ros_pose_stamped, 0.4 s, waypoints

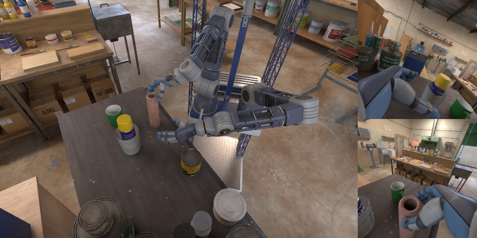R 470 -363 196, 52 -37 -77, -59 -81 0, 58, tips 13 4 105, 18 75 105, 3 76 105, -10 76 102. L 654 -241 207, -34 -90 -28, -94 35 -1, 81, tips 13 11 103, 17 -86 105, 3 -90 105, -10 -90 103. Camera 1144 -75 803, -67 -16 -73, -24 97 0
right_pose: {position: {x: 0.4696, y: -0.3626, z: 0.1964}, orientation: {x: 0.894, y: -0.291, z: 0.325, w: 0.104}}
right_gripper: {position: 0.0582}
right_thumb: {thumb_x: 0.0128, thumb_y: 0.0045, thumb_z: 0.1045}
right_index: {index_x: 0.0176, index_y: 0.0749, index_z: 0.1054}
right_middle: {middle_x: 0.0034, middle_y: 0.0757, middle_z: 0.1053}
right_ring: {ring_x: -0.0105, ring_y: 0.0758, ring_z: 0.1022}
left_pose: {position: {x: 0.6537, y: -0.2409, z: 0.2071}, orientation: {x: 0.453, y: -0.659, z: 0.344, w: 0.492}}
left_gripper: {position: 0.0806}
left_thumb: {thumb_x: 0.0128, thumb_y: 0.0108, thumb_z: 0.1032}
left_index: {index_x: 0.0172, index_y: -0.0859, index_z: 0.1052}
left_middle: {middle_x: 0.0032, middle_y: -0.0899, middle_z: 0.1048}
left_ring: {ring_x: -0.0102, ring_y: -0.0902, ring_z: 0.1025}

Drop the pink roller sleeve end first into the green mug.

right_pose: {position: {x: 0.4865, y: -0.3742, z: 0.1720}, orientation: {x: 0.894, y: -0.290, z: 0.325, w: 0.104}}
right_gripper: {position: 0.0317}
right_thumb: {thumb_x: 0.0124, thumb_y: 0.0202, thumb_z: 0.1037}
right_index: {index_x: 0.0178, index_y: 0.0663, index_z: 0.1057}
right_middle: {middle_x: 0.0034, middle_y: 0.0679, middle_z: 0.1054}
right_ring: {ring_x: -0.0105, ring_y: 0.0662, ring_z: 0.1023}
left_pose: {position: {x: 0.6534, y: -0.2408, z: 0.2073}, orientation: {x: 0.453, y: -0.659, z: 0.344, w: 0.492}}
left_thumb: {thumb_x: 0.0129, thumb_y: 0.0106, thumb_z: 0.1034}
left_index: {index_x: 0.0174, index_y: -0.0897, index_z: 0.1037}
left_middle: {middle_x: 0.0033, middle_y: -0.0895, middle_z: 0.1048}
left_ring: {ring_x: -0.0107, ring_y: -0.0904, ring_z: 0.1024}
